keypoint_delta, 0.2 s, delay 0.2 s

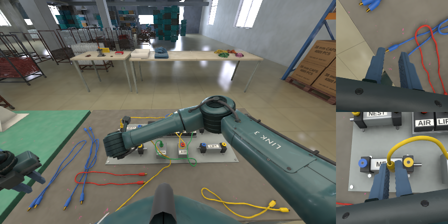R -178 444 326, -12 78 62, 98 -1 21, 11. L -457 434 141, 0 100 -1, 62 1 79, 24. Base. Head -2 39. Camera 586, 0 63 78, 100 0 0

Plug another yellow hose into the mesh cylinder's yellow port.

R511526494490482515468482514 E500500
